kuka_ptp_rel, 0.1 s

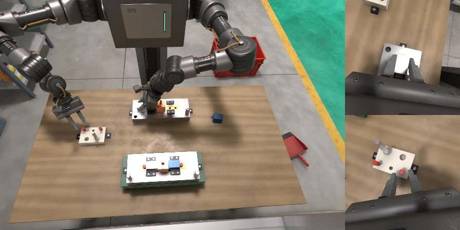R joints 103 62 -114 122 -50 -15 -64, 519 -324 62, 43 24 -87, 49 -87 0, 29. L joints 98 14 -106 114 -42 -3 -82, 435 -53 73, -1 -54 -84, -100 1 1, 30. Torso joints 699. Camera 926 38 836, -49 7 -87, 7 100 3

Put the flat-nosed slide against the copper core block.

R: PTP_REL {A1 -0.04, A2 -0.19, A3 -0.45, A4 -0.15, A5 0.48, A6 -0.17, A7 -0.12}
L: PTP_REL {A1 0.15, A2 0.31, A3 -0.21, A4 0.23, A5 0.18, A6 0.07, A7 -0.08}
L: GRIP(0.0)
